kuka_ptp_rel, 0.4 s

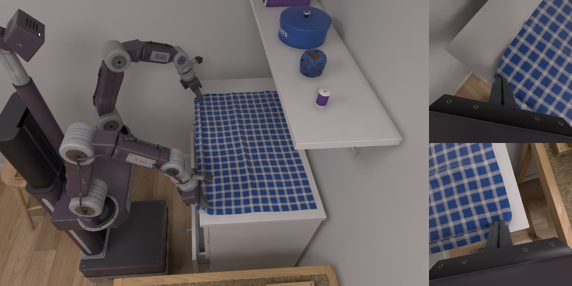R joints 3 7 111 0 43 0, 450 -204 888, 33 -1 -95, -4 -100 0, 2. L joints 26 14 101 0 45 0, 449 372 888, 30 14 -95, 43 -90 1, 2. Torso joints 479. Camera 454 -729 1842, 4 64 -76, 100 -6 0

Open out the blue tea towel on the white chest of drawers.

R: PTP_REL {A1 0.12, A2 0.14, A3 0.04, A4 0.08, A5 -0.21, A6 -0.36}
R: GRIP(51.2)
L: PTP_REL {A1 -0.28, A2 -0.06, A3 0.25, A4 -0.47, A5 -0.38, A6 0.38}
L: GRIP(42.2)
